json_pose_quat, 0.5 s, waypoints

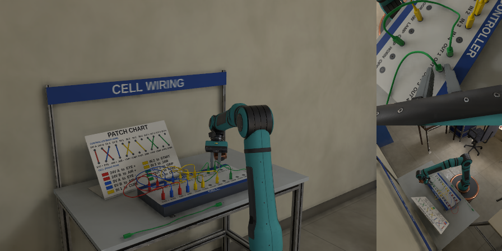R 606 -214 75, -40 43 -81, 73 68 0, 23. Camera -681 878 694, 79 -57 -24, -59 -81 -2
{"arm": {"position": [0.606, -0.214, 0.075], "rotation": [0.282, -0.378, -0.873, -0.124], "gripper": 0.023}}

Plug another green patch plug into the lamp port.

{"arm": {"position": [0.614, -0.259, 0.152], "rotation": [0.146, -0.514, -0.841, -0.083]}}
